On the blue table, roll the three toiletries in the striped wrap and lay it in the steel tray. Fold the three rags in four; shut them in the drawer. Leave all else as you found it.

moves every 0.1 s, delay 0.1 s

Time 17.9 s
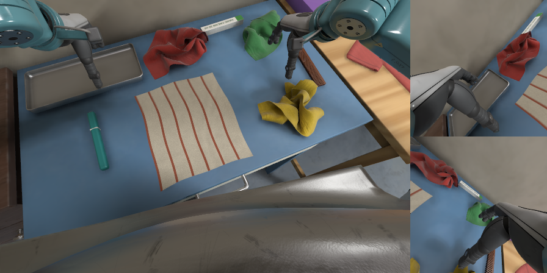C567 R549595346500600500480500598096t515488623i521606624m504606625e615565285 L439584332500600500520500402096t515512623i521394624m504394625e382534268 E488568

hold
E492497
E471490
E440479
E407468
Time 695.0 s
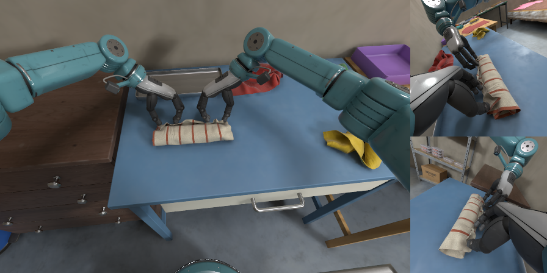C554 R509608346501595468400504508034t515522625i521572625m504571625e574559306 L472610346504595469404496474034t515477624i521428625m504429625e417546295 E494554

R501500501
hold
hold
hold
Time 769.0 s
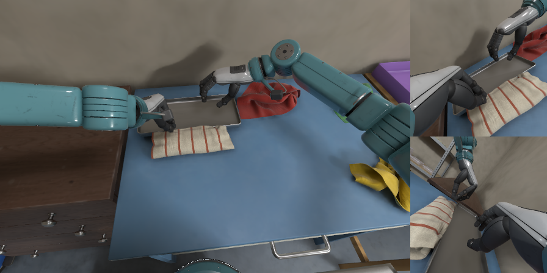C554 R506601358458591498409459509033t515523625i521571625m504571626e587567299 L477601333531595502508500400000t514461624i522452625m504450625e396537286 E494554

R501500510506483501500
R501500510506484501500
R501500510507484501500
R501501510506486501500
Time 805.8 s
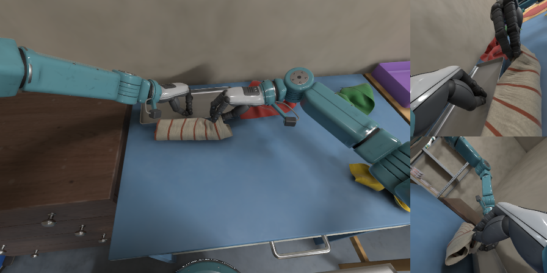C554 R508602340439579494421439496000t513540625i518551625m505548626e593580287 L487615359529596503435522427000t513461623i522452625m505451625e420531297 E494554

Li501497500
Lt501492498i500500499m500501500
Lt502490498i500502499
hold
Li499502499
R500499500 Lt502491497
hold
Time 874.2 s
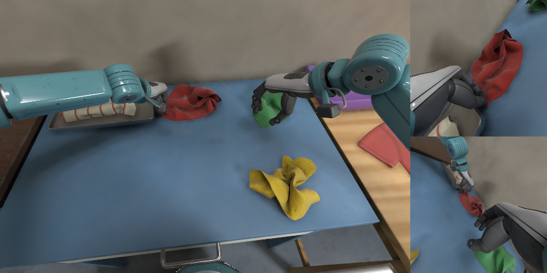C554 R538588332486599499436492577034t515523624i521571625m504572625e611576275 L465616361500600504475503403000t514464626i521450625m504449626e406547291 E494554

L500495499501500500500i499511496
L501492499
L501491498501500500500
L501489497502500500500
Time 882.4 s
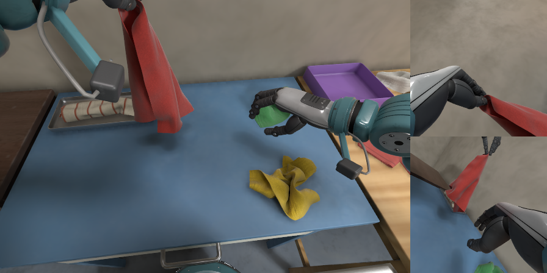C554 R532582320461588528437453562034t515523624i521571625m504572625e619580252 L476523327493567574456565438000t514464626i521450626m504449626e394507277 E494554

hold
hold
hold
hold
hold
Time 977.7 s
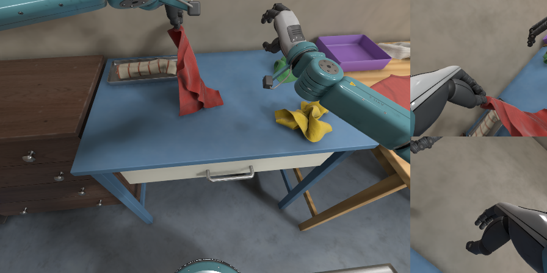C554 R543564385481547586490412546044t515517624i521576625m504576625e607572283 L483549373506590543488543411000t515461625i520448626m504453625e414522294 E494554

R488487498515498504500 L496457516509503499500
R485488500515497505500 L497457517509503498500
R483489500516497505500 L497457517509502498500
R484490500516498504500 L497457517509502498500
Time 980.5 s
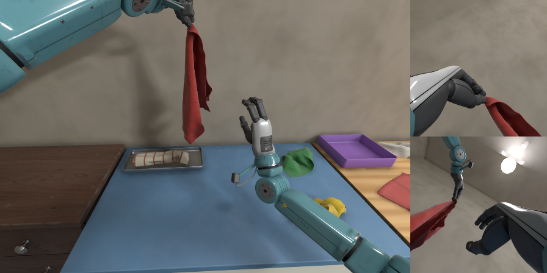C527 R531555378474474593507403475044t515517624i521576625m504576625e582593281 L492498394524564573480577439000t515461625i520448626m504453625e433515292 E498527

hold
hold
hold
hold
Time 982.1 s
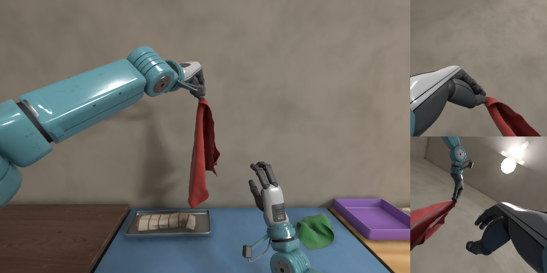C514 R536560376477474594506403475044t515517624i521576625m504576625e584598277 L498503393527564572478577440000t515461625i520448626m504453625e435520294 E500514

hold
hold
hold
hold
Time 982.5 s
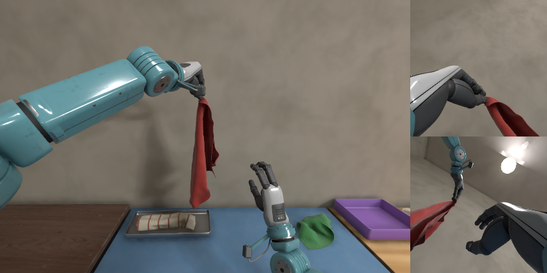C514 R536560376477474594506403475044t515517624i521576625m504576625e584598277 L498503393527564572478577440000t515461625i520448626m504453625e435520294 E500514

hold
hold
hold
hold
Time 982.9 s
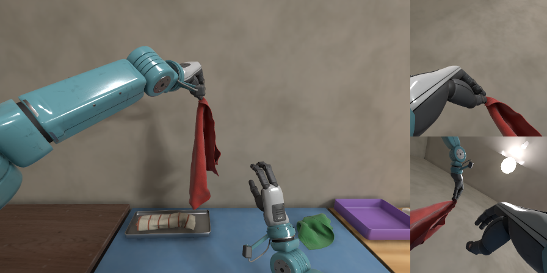C514 R536560376477474594506403475044t515517624i521576625m504576625e584598277 L498503393527564572478577440000t515461625i520448626m504453625e435520294 E500514

hold
hold
hold
hold
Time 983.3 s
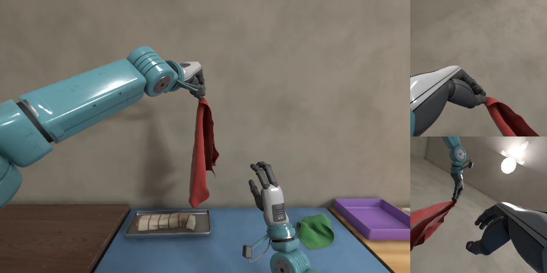C514 R536560376477474594506403475044t515517624i521576625m504576625e584598277 L498503393527564572478577440000t515461625i520448626m504453625e435520294 E500514

hold
hold
hold
hold
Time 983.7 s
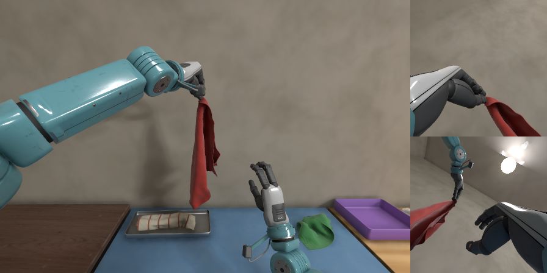C514 R536560376477474594506403475044t515517624i521576625m504576625e584598277 L498503393527564572478577440000t515461625i520448626m504453625e435520294 E500514

hold
hold
hold
hold
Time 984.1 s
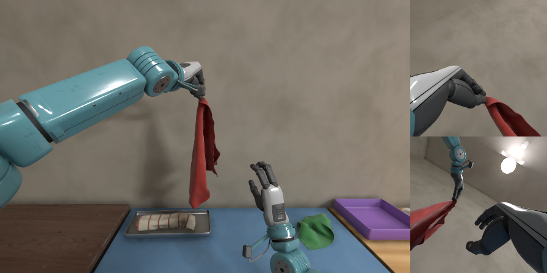C514 R536560376477474594506403475044t515517624i521576625m504576625e584598277 L498503393527564572478577440000t515461625i520448626m504453625e435520294 E500514

hold
hold
hold
hold
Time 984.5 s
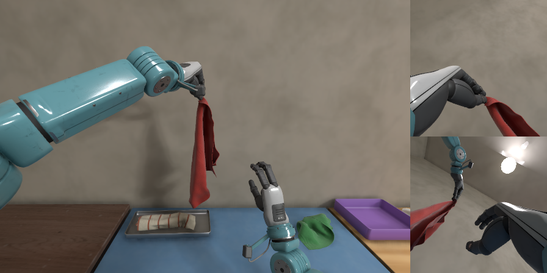C514 R536560376477474594506403475044t515517624i521576625m504576625e584598277 L498503393527564572478577440000t515461625i520448626m504453625e435520294 E500514

hold
hold
hold
hold
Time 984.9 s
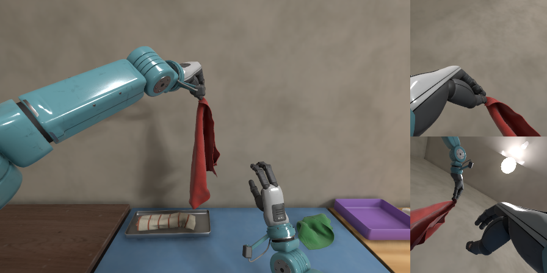C514 R536560376477474594506403475044t515517624i521576625m504576625e584598277 L498503393527564572478577440000t515461625i520448626m504453625e435520294 E500514

hold
hold
hold
hold
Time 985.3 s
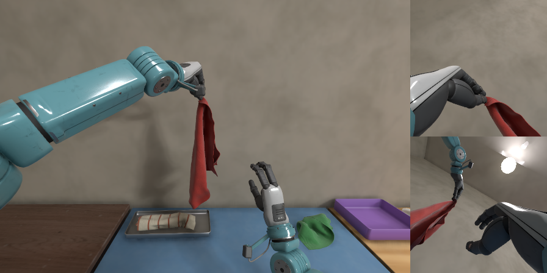C514 R536560376477474594506403475044t515517624i521576625m504576625e584598277 L498503393527564572478577440000t515461625i520448626m504453625e435520294 E500514

hold
hold
hold
hold
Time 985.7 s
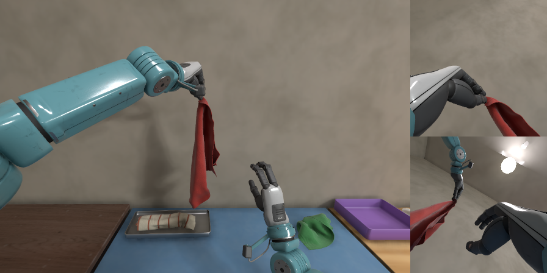C514 R536560376477474594506403475044t515517624i521576625m504576625e584598277 L498503393527564572478577440000t515461625i520448626m504453625e435520294 E500514

hold
hold
hold
hold
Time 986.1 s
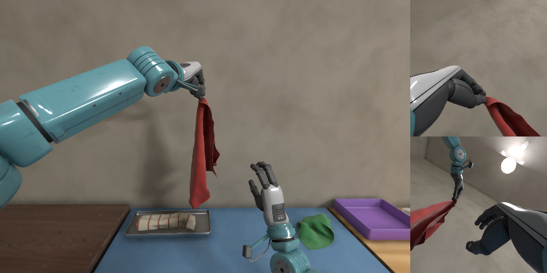C514 R536560376477474594506403475044t515517624i521576625m504576625e584598277 L498503393527564572478577440000t515461625i520448626m504453625e435520294 E500514

hold
R498501500499499504500t500506500i500495500m500496500
R496501500497498508500
R494502500495496512500t500505500i500495500m500496500
R492502500493495515500t500501500i500499500m500500501
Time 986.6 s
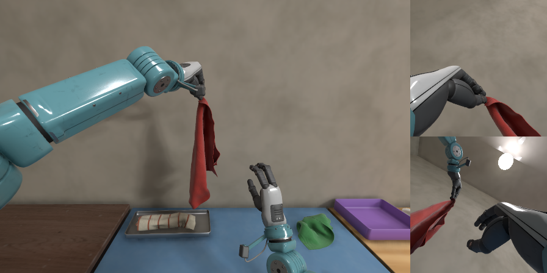C514 R535561376477475594514403478035t515522624i521572625m504573625e582599277 L498503393527564572478577440000t515461625i520448626m504453625e435520294 E500514

R491503500493495516500t500504499i500497499m500499500
R491502500493495516500t500501500i500499500m500498500
R491502500493495516500t500502500i500498500
R491503500492495517500t500507499i500495499m500497499
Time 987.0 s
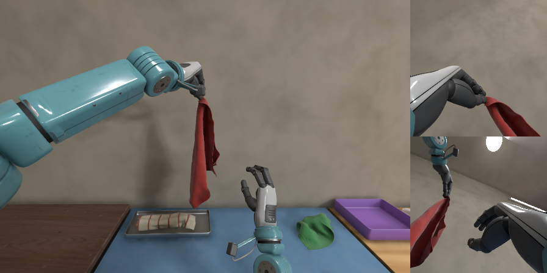C514 R531562376475479595538408490031t515524624i521569625m504571625e576603276 L498503393527564572478577440000t515461625i520448626m504453625e435520294 E500514

R491503500492495517500t500501500i500499500m500499500e487505499
R491503500493495516500t500498500i500502500e488503499
R492502500493495516500t500496501i500503501e486504498
R492502500493495517500
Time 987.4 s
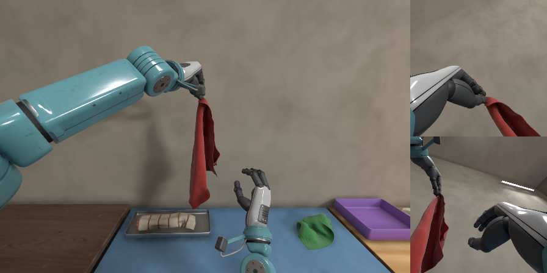C514 R527563377472483595559420503028t515526624i521569625m504570625e570605275 L498503393527564572478577440000t515461625i520448626m504453625e435520294 E500514

R491502500493495516500
R491503500492495516500
R491502501492495516500
R490501503492496516500
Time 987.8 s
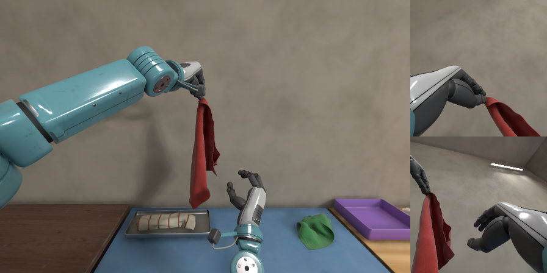C514 R523564377469486594576437516030t515524625i521570626m504570625e563607274 L498503393527564572478577440000t515461625i520448626m504453625e435520294 E500514

R489501506490497516500
R488501507489498515500e480495504
R487500507489498515500e486491508
R488500508489498515500e489488511
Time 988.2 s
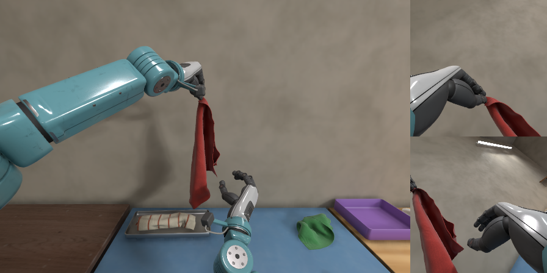C514 R519565379467492594587460527030t515524625i521570626m504570625e554607274 L498503393527564572478577440000t515461625i520448626m504453625e435520294 E500514

R488500509489497515500e489487511 L500500500
R488500508490498514500e490487511
R490500506492498512500e493489509
R493500504494499509500e495491507
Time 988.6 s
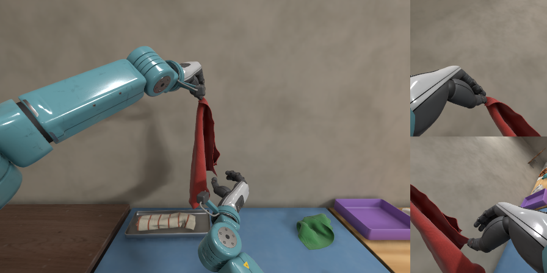C514 R513565383465498594593484534030t515524625i521570626m504570625e549601279 L498503393527564572478577440000t515461625i520448626m504453625e435520294 E500514

R497500502496499505500
R499500501
hold
hold
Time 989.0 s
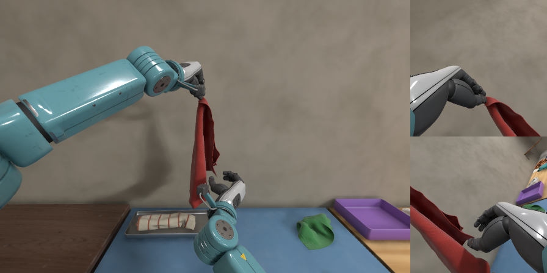C514 R512565383464500593593492536030t515524625i521570626m504570625e548599280 L498503393527564572478577440000t515461625i520448626m504453625e435520294 E500514

hold
R499500505
R498500511e501490508
R496500517e502483514
R496500521e501479516
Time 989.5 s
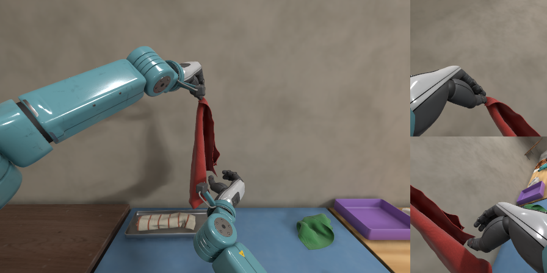C514 R511565386464500593593492536030t515524625i521570626m504570625e548597282 L498503393527564572478577440000t515461625i520448626m504453625e435520294 E500514

R496500519e499480513
R497500514e499485509
R498500507
hold
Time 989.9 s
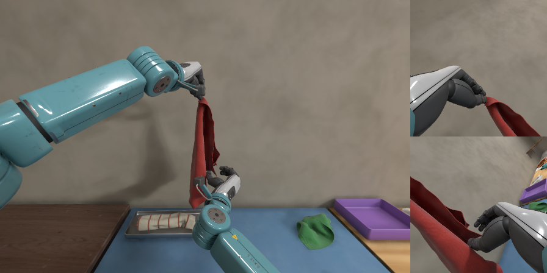C514 R510565393464500593593492536030t515524625i521570626m504570625e548589287 L498503393527564572478577440000t515461625i520448626m504453625e435520294 E500514

hold
hold
hold
Rt500504500i500496500m500497500
Rt500506500i500494500m500495500
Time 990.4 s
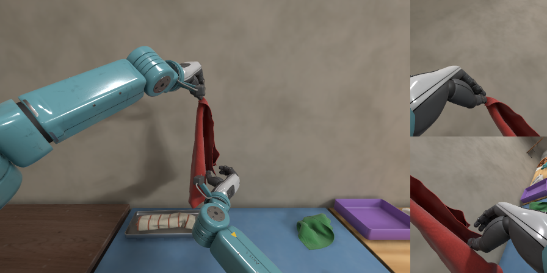C514 R510565394464500593593492536030t515524625i521569626m504570625e547589288 L498503393527564572478577440000t515461625i520448626m504453625e435520294 E500514

Rt500506500i500494500m500495500
Rt500505500i500494500m500495500
Rt500504500i500494500m500495500
Rt500505500i500494500m500495500
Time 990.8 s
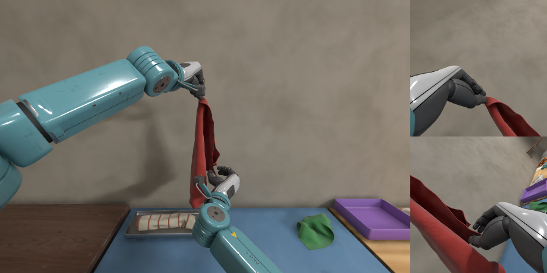C514 R510565394464500593593492536016t515531625i521562626m504563625e548589288 L498503393527564572478577440000t515461625i520448626m504453625e435520294 E500514

Rt500505500i500494500m500495500
Rt500505500i500494500m500495500
Rt500505500i500493500m500495500
Rt500505500i500493499m500495500
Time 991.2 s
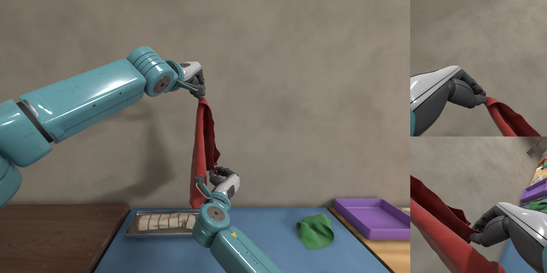C514 R510565394464500593593492536004t516537625i521554626m504557625e548589288 L498503393527564572478577440000t515461625i520448626m504453625e435520294 E500514

Rt500505500i500493498m500495500
Rt500507500m500495500
Rt500508499m500495500
Rt500504499i499498500
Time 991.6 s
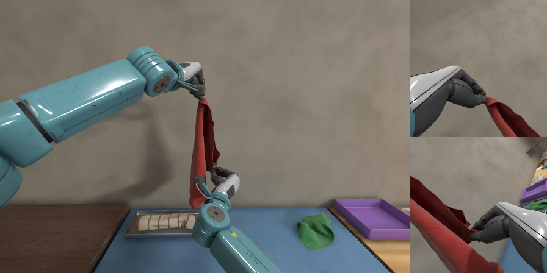C514 R510565394464500593593492536000t515539626i522551626m504551626e548589288 L498503393527564572478577440000t515461625i520448626m504453625e435520294 E500514

Rt501510496i498493497m500497498
Rt502517494i498488496m500496497
Rt502522492i498487495m500495497
hold
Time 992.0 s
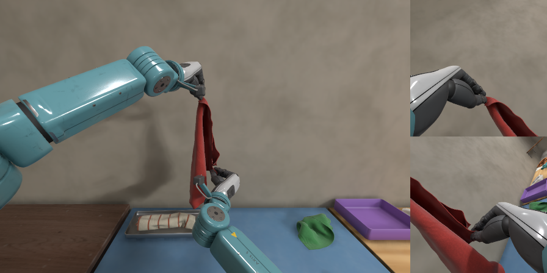C514 R510565394464500593593492536000t515539626i521550626m504549625e548589288 L498503393527564572478577440000t515461625i520448626m504453625e435520294 E500514

hold
hold
Rm501496498
hold
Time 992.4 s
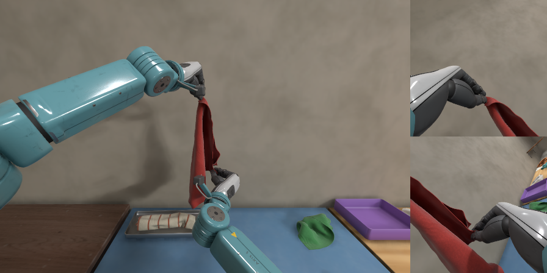C514 R510565394464500593593492536000t514540625i520550626m503549625e548589288 L498503393527564572478577440000t515461625i520448626m504453625e435520294 E500514

hold
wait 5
R500498497499500497500 L493504498499501500500
R499497494497499493500e509499502 L484508495498501501500
R497495491496499490500e515496505 L473513492497501501500
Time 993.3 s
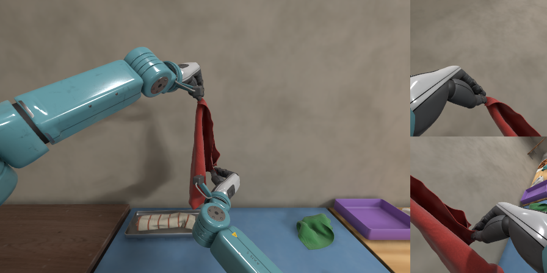C514 R510565393464503593593489536000t514540625i520550626m504549625e548589288 L496505393527565571477576439000t515461625i520448626m504453625e434521294 E500514

R496493488495498487500e517493506 L468517489496501501500
R496493487494498486500e517492506 L464519488496501502500
R496493487493498485500e513493505 L464519488496501502500
R496494487493498485500e510495504 L464520488495501502500
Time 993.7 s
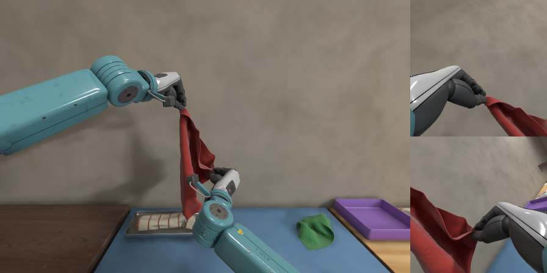C514 R508563388463517592588475540000t513540625i520550626m504549625e555587290 L482512388526569568475573436000t515461625i520448626m504453625e418524292 E500514

R496494487494498486500 L465519489495501502500
R495493488495498486500e503498501 L467517489496502501500e470506486
R495494488496497485500e507494503 L470516489496502501500
R495496489498495485500 L476514489496501501500
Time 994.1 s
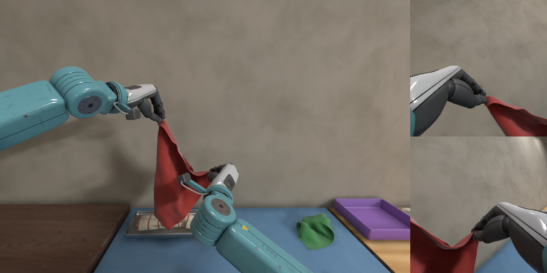C514 R506561383466532588580461545000t513540625i520550626m504549625e558585291 L467520383526573563472568432000t515461625i520448626m504453625e404527287 E500514

R495497490500494485500 L482513489497501502500
R494498490501494485500 L485513490497501502500
R494497490502494485500 L485513490
R494497490502493485500 L485512490497500501500
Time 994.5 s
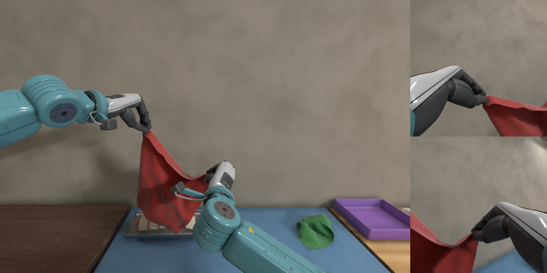C514 R504560378467540585565444551000t513540625i520550626m504549625e562583292 L459526379525576559470564430000t515461625i520448626m504453625e395530283 E500514

R494498490501493485500 L485512491497501501500
R494499490501494484500e513492503 L485512491497501501500
R493498490501494484500e512490503 L485512490497501501500
R494498490501494485500 L485512490497501501500
